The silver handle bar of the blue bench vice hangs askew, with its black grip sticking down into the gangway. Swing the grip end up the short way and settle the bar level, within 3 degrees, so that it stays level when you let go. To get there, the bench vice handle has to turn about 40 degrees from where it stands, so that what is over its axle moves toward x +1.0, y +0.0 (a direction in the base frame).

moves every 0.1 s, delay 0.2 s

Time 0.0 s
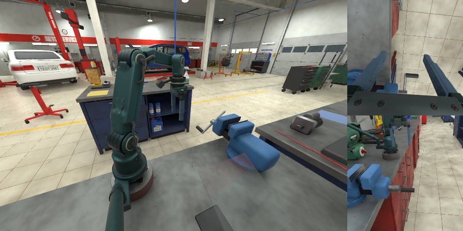C528 R503569377500600500461500592080

hold
R501501501501503500500
R503502503502508499495
R507504507503514499500
R512506511504518498500
R517509516505521498500
R521512519505522498496
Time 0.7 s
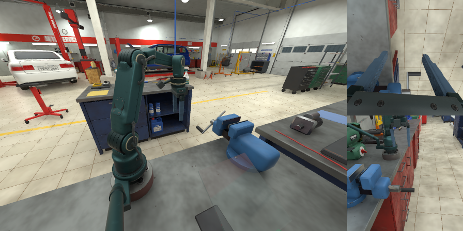C528 R505570378501600502471498596075

R523514522505523498500
R525515523505523497497
R525516523506523497500
R525517523506522497500
R525518523506522498500
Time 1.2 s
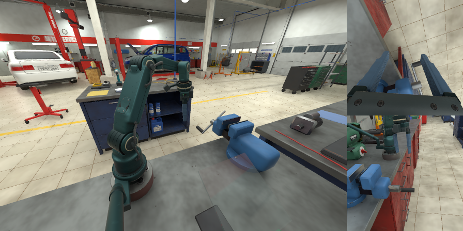C528 R514575387506599508505491599068

R525519522506522498496
R525520521505523497500
R524521520505523497497
R523522520505523497500
R523524519506522497500
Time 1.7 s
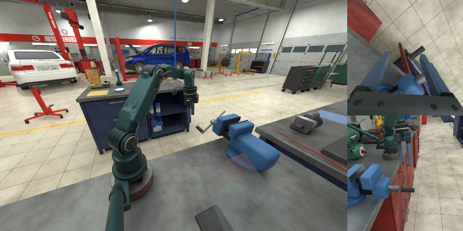C528 R525584397513598513538483591061

R522525517506522497500
R520526515506522498496
R517526512506523498500
R514525510506523498497
R511522507505523497500
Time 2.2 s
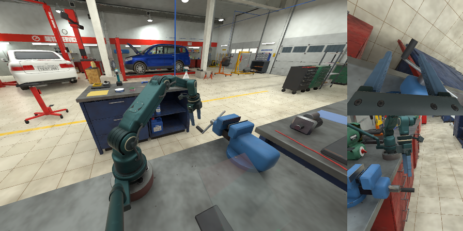C528 R534595404522597515566474571057

R508518505505522497500
R505513502505520498500
R503509501504517498500
R502505501503511499500
R501502501502506499497
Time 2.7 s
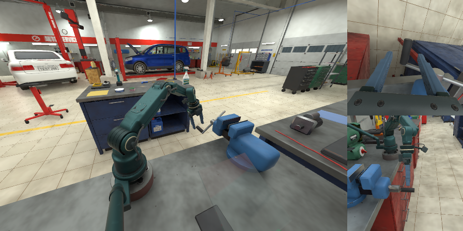C528 R539603407530594514584467543054

R501500500501502500497
hold
R500500500
hold
hold
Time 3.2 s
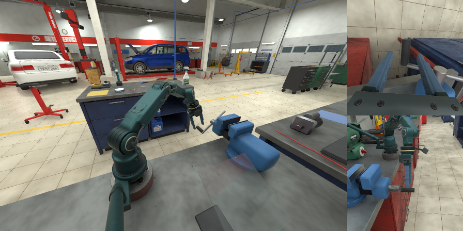C528 R539604407531594514587466536051

R504509501
R507519503500500500493
R511529505
R512532506500500500492
R510527504
R507520503
R504511502
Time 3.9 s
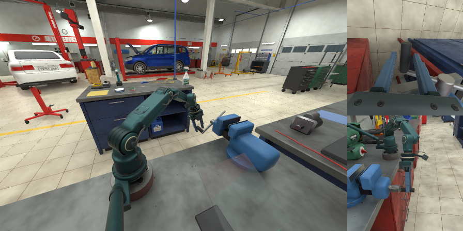C528 R542612409531594513587466536036

R502505501
hold
R500500500500500500481
hold
hold
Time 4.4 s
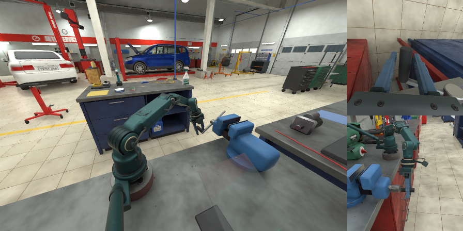C528 R544618409531594513587466536036

hold
hold
R500500500500500500494
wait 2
R499497499
R496493498
R493487497
R490481496
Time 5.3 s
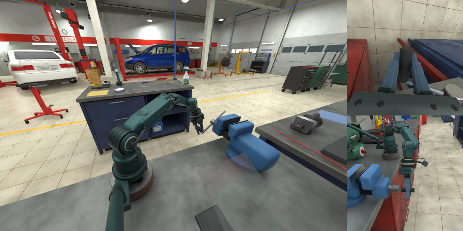C528 R544618409531594513587466536021

R490478496
R492477496
R494477497500500499500
R495478498
R497479498
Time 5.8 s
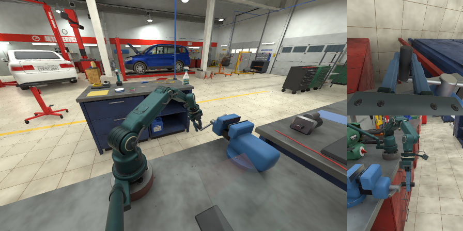C528 R540610408531594513587466537022

R498481499
R499484499
R500487500
R500490500
R501493500
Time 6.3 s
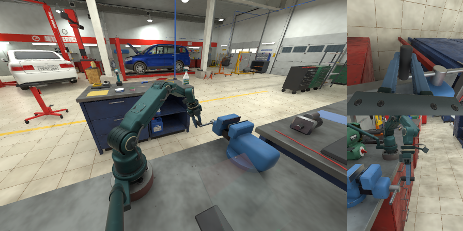C528 R538603407531594513587466537021

R501495500
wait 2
R501498500500500500528
R500499500500500500540
R498501499500500500532
R497497499500500500518
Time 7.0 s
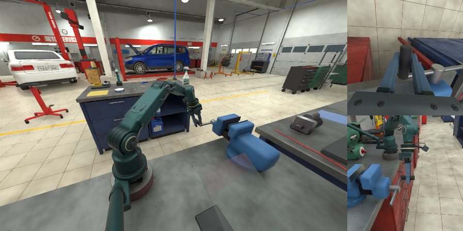C528 R539601407532594513587466537038

R494485498
R490470496500500500500
R485456494
R482449492
R482450493
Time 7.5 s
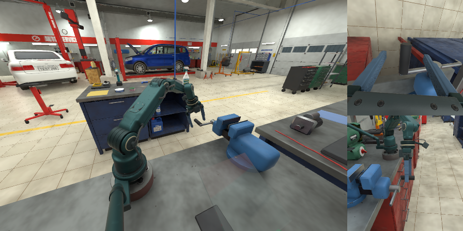C528 R537596407531594513587466537080

R485457494
R490472496
hold
hold
hold
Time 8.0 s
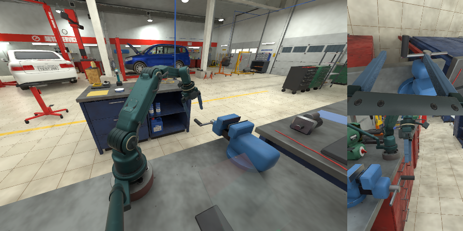C528 R530576404532594514586466537080

hold
hold
hold
hold
hold
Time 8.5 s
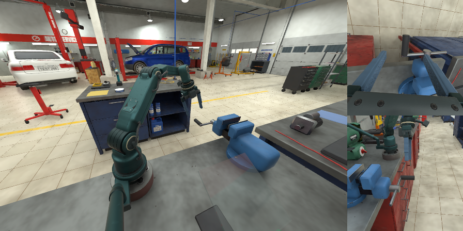C528 R530576403531594513587466537080

hold
hold
hold
hold
hold
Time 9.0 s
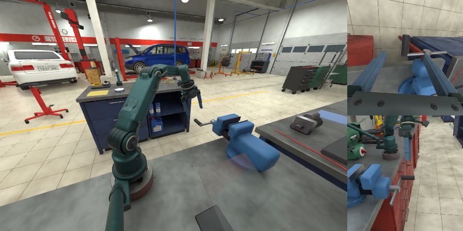C528 R530576403531594513587466537080

done
